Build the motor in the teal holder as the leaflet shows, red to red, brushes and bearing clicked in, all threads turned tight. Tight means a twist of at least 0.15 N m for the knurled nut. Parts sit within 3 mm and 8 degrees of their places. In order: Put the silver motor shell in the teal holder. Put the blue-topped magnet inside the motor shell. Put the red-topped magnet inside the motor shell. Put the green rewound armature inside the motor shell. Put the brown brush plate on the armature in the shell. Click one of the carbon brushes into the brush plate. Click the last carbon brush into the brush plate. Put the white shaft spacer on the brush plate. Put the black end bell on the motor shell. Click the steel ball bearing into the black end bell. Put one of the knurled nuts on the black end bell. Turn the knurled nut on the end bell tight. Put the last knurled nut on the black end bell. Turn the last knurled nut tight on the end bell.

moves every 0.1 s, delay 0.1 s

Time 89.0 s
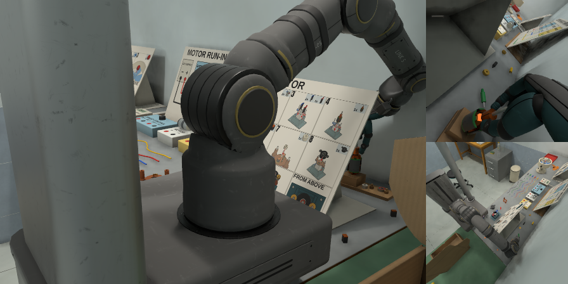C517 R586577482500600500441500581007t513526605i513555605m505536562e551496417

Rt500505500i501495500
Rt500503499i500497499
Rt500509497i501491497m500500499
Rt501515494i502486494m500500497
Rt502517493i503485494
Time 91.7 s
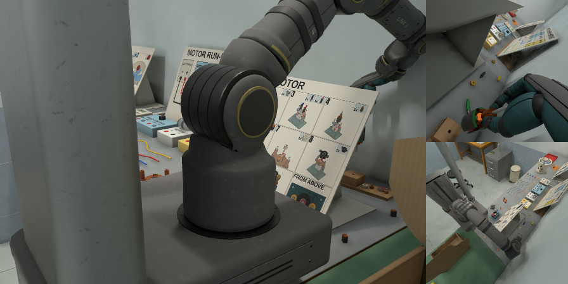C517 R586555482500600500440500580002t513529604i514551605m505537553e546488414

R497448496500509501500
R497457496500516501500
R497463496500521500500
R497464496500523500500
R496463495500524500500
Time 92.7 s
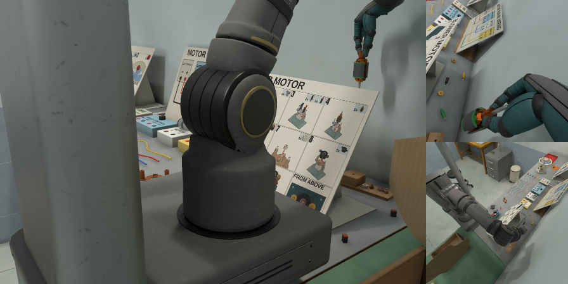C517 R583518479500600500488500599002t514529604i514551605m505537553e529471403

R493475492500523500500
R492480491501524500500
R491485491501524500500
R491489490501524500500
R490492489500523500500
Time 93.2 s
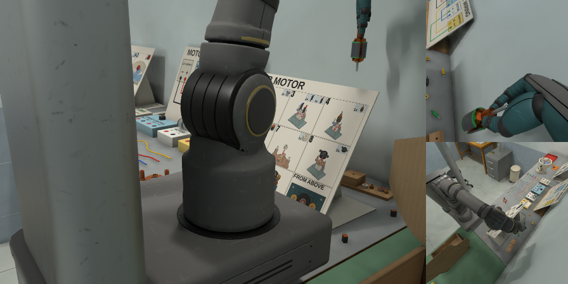C517 R579508476500600501523499597002t514529604i514551605m505537553e519466396

R490494489500523500500
R489496489500523500500
R489497489501524500500
R489498488501524500500
R489499488501524500500
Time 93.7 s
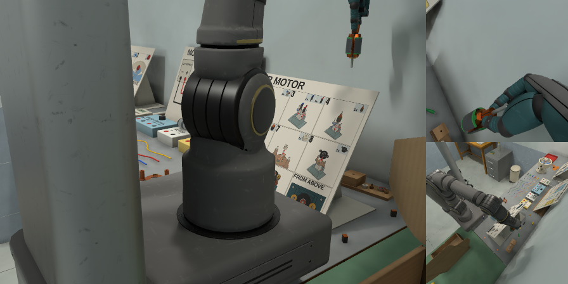C517 R575506471500600502556499583002t514529604i514551605m505537553e511464388

R489499489500523500500
R489499489500522500500
R493499493500516500500
R497499496
hold
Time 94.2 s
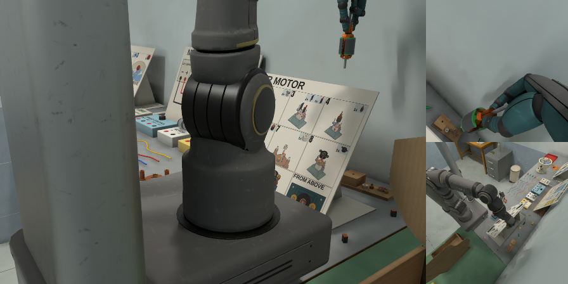C517 R570506467501600502579498561002t514529604i514551605m505537553e506463382

hold
hold
B497501500
B489505500
R499499499 B478510500
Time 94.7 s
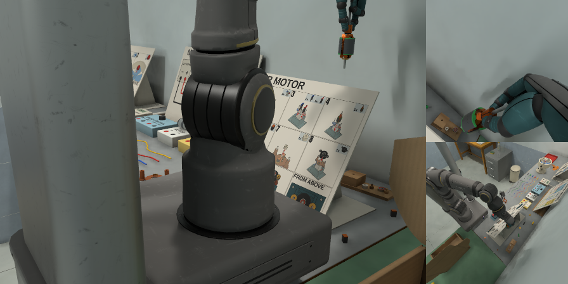C517 R570506466501600502581498559002t514529604i514551605m505537553e506463382

B466515500
B456519500
B449523500
B444525500
B441526500
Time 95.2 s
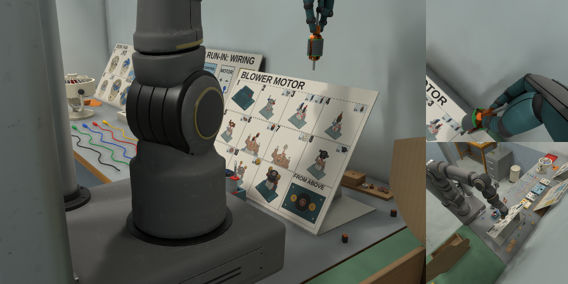C517 R549506462501600502581498559002t514529604i514551605m505537553e485463378

B441525500
B444524500
B449522500
B457519500
B467515500
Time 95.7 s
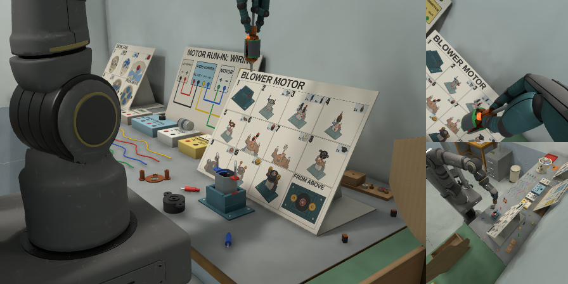C517 R517506454501600502581498559002t514529604i514551605m505537553e453463371

B479510500
B490504500
hold
hold
hold
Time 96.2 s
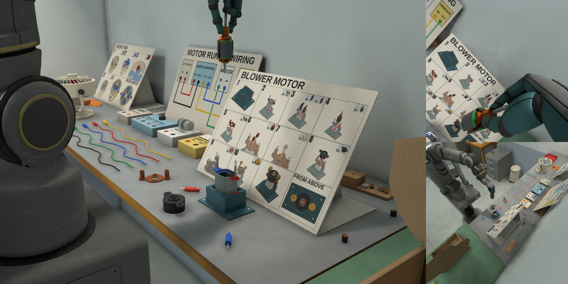C517 R506506452501600502581498559002t514529604i514551605m505537553e443463368

hold
R506503508
R511509516
R512523519
R509538516
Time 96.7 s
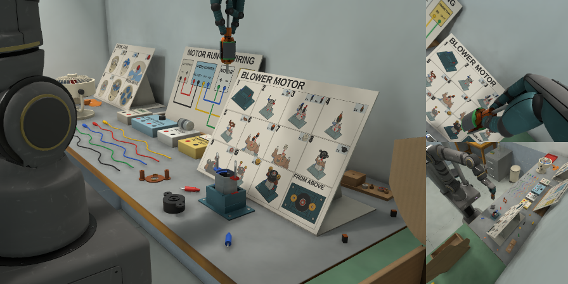C517 R508507454501600502581498559002t514529604i514551605m505537553e444463371

R505550508
R501556502
R498558497500500499500
R496558494
R495558493
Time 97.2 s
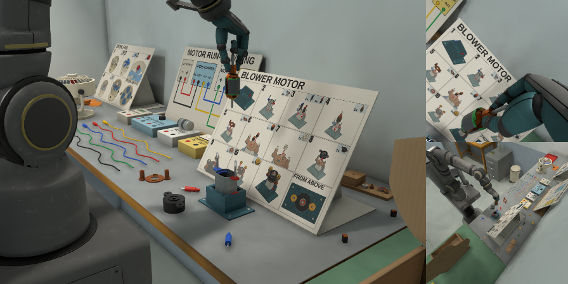C517 R510528458501600502581498559002t514529604i514551605m505537553e448464376

R495557492
R495554492
R495551492
R496545493
R497538494
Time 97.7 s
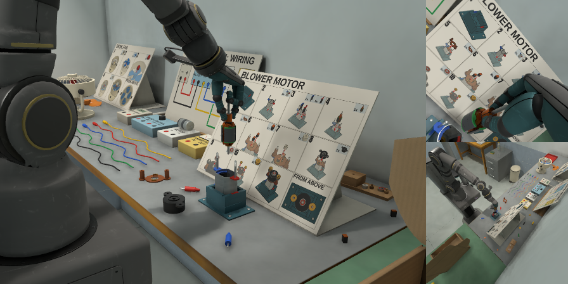C517 R507552455502600502581498559002t514529604i514551605m505537553e451465381

R497530496
R497522496
R498513498
hold
hold
